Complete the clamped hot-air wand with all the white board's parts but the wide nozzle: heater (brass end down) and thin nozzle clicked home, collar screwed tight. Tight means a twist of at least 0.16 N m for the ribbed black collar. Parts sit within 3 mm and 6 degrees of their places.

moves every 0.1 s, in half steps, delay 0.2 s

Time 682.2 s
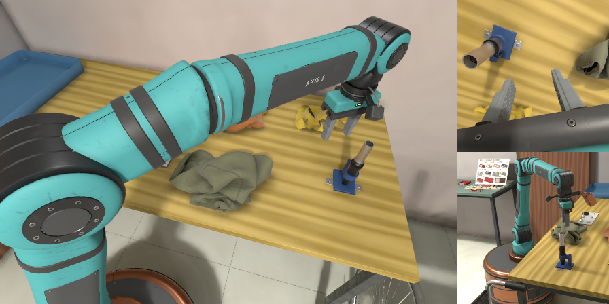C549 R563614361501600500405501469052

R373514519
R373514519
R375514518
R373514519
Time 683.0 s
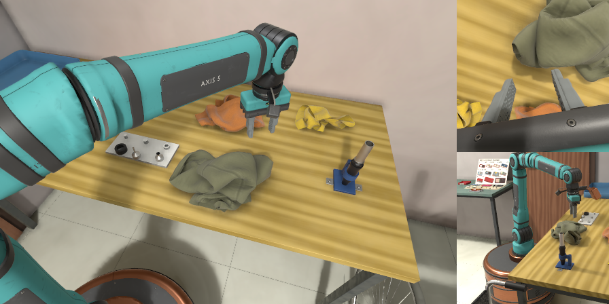C549 R513621369501600500405501469052

R375518518
R373520519
R373520519
R376520520
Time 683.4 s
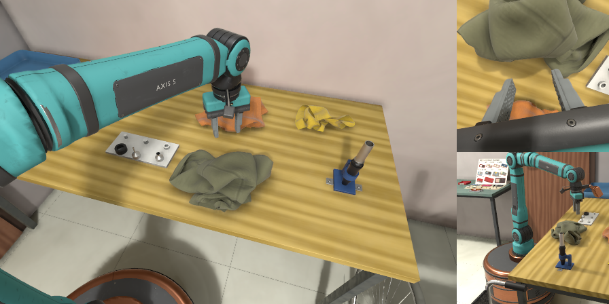C549 R493625372501600500405501469052

R376522520
R376524520
R376524520
R375524518
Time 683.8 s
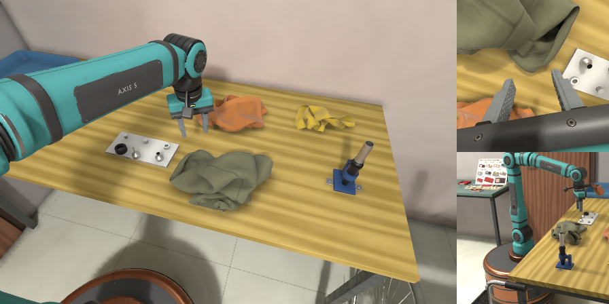C549 R467630377501600500405501469052

R377524517
R378528519
R379530521
R379534521
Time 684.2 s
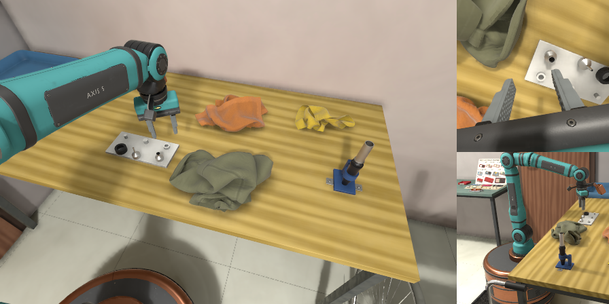C549 R444635380501600500405501469052

R380536519
R384540519
R389546519
R409546515
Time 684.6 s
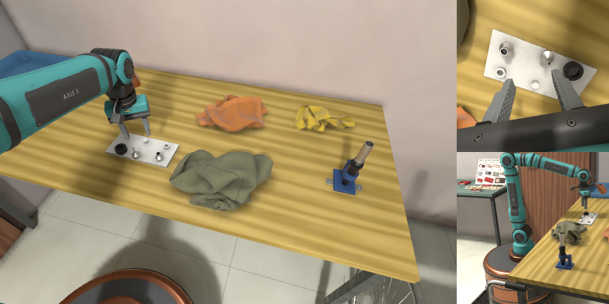C549 R421642384501600500405501469052

R441542510
R471528504
R490514502
hold
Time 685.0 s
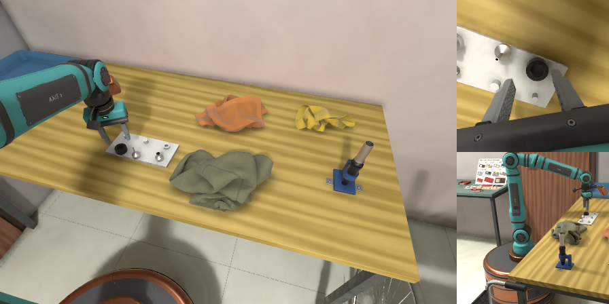C549 R406650387501600500405501469052

hold
hold
hold
hold
R502498499
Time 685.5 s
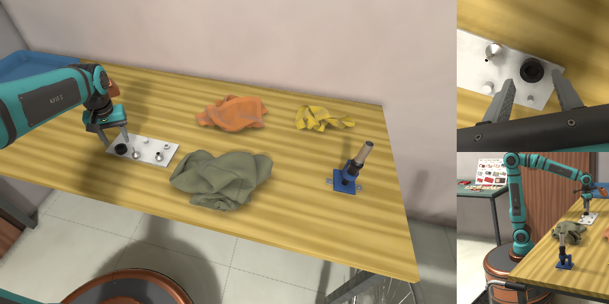C549 R406651387500600500405500469052

hold
R502496499
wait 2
R501498497
R501500497
R501506497
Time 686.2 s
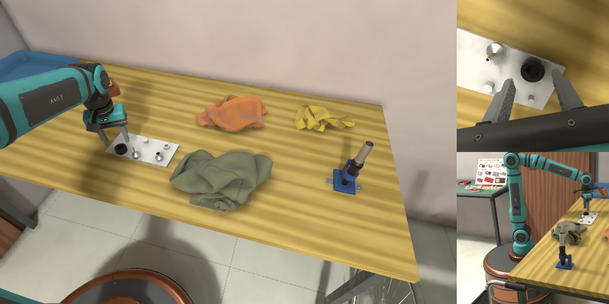C549 R406651387500600500405500469052

R499516498
R499530498
R499540498
R501538497
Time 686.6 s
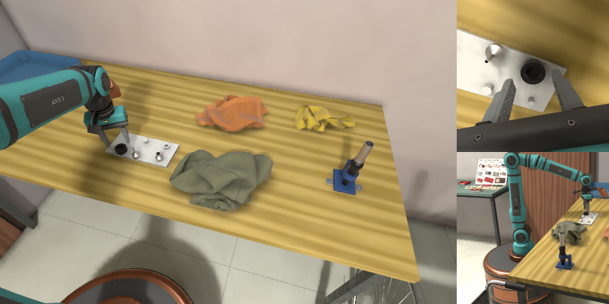C549 R406654387500600500405500469052

R501528497501500502500
R501516497
R499508498
hold
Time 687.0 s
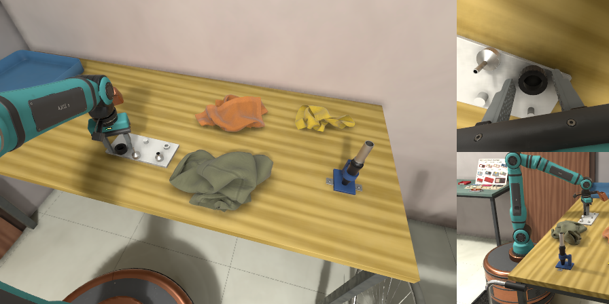C549 R406660387500600500405500469052

R499500498
R501498497500500500460
R501498497500500500460
R500498500500500500460
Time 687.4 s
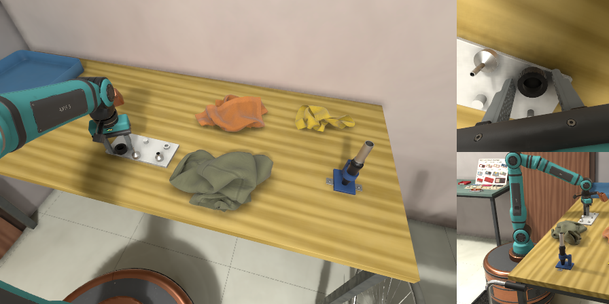C549 R406661387500600500405500469046

R500498500500500500490
R500498500500500500490
R501498497500500500490
hold
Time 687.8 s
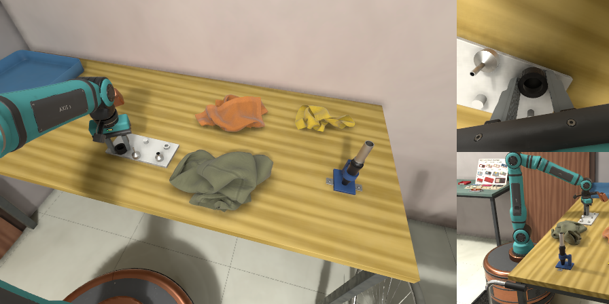C549 R406661387500600500405500469037

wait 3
R499482498
R499464498
R502434499
R509414496500502500500
R536406493500504500500
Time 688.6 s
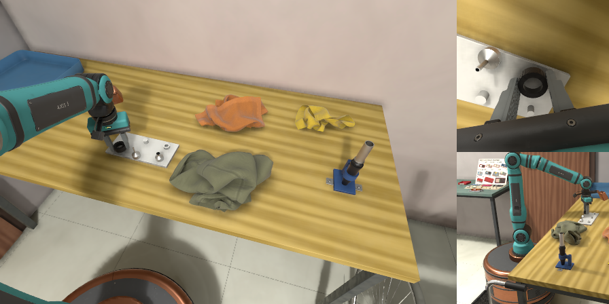C549 R406657387500600500405500469037

R566412487500506500500
R593426484500508500500
R607436481499508498500
R615448479499508498500
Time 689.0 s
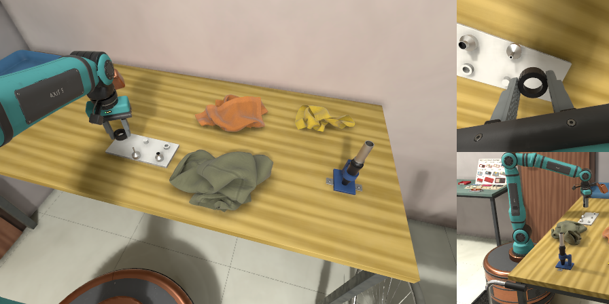C549 R416639385499600500404499472037

R618454480499508498500
R620460480499508498500
R620462480499506498500
R621466477499506498500
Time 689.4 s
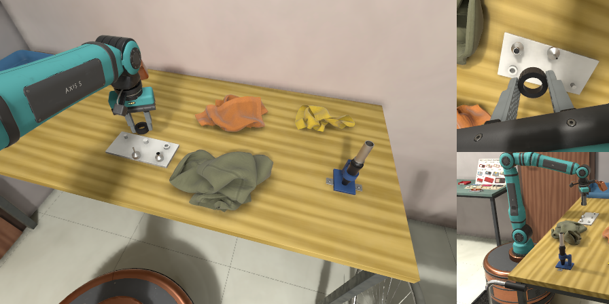C549 R438630382499600500403499478037

R621468479501506497500
R623470478501508497500
R623472478499508498500
R623474478499508498500
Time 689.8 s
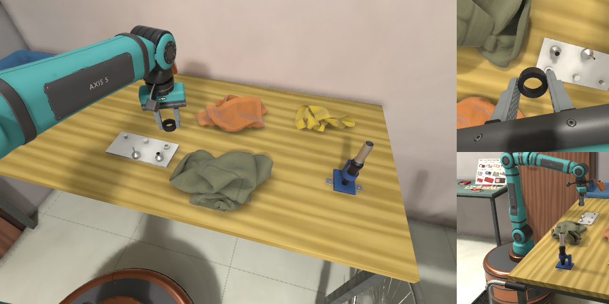C549 R460624378499600501402499482037

R623474478499506498500
R623476478499506498500
R623478478499508498500
R623478478499508498500
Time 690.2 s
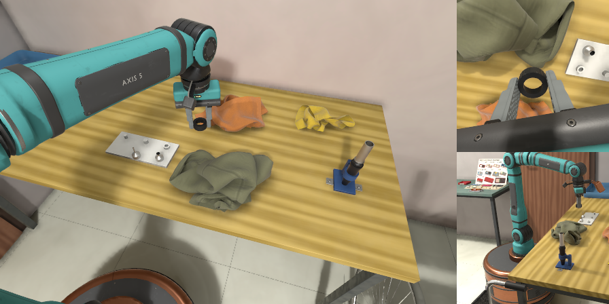C549 R480620375499600501401499486037

R623480478499508498500
R623480478499506498500
R623482478499506498500
R623482478499508498500
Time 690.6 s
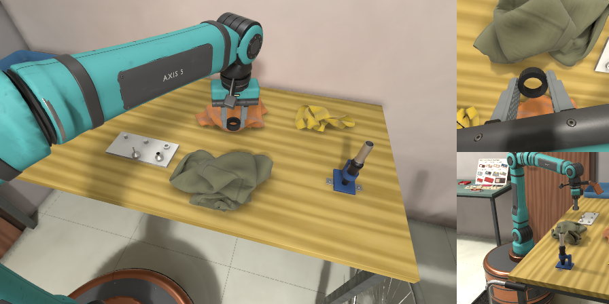C549 R506616370499600501400499491037

R624482480499508498500
R624484480499508498500
R623486478499506498500
R622486476499506498500
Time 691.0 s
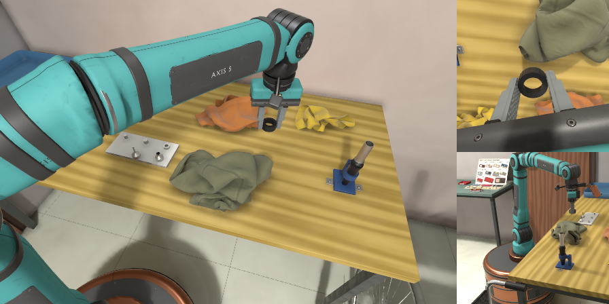C549 R527613367499600501400499496037

R623488478499506498500
R623490478499508498500
R623492478499508498500
R621494477499508498500
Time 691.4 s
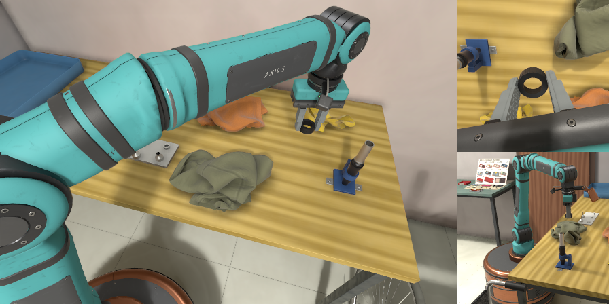C549 R553611363499600500400499501037

R621496477499508498500
R617502479500506500500
R609508480500506500500
R581516485500506500500
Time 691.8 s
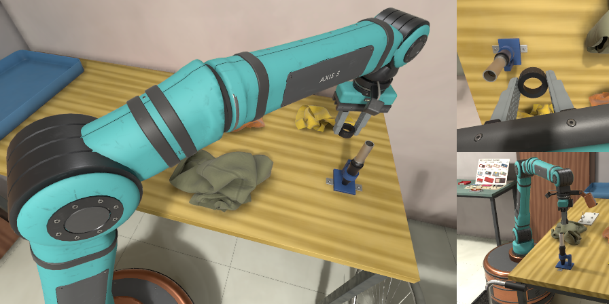C549 R576610359499600500400499506037

R550518490
R520512496
hold
hold
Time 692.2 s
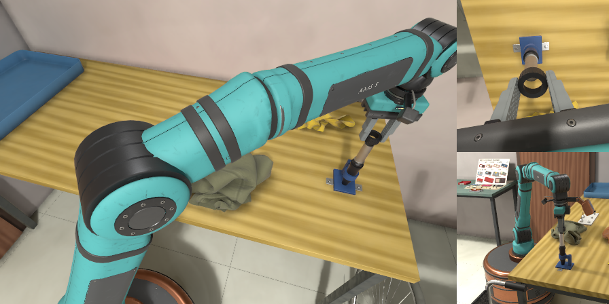C549 R588614357499600500400499508037

hold
hold
hold
R495496498
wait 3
